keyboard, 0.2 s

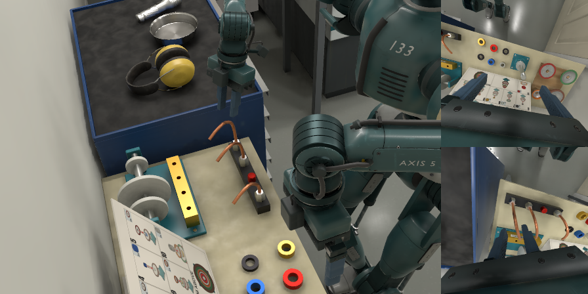R -62 822 933, -16 97 -17, 72 0 -70, 30. L 74 658 429, 0 100 0, 33 0 -94, 110. Base. Camera 997, -7 71 70, 100 10 0

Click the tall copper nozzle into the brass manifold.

R> f1 w1
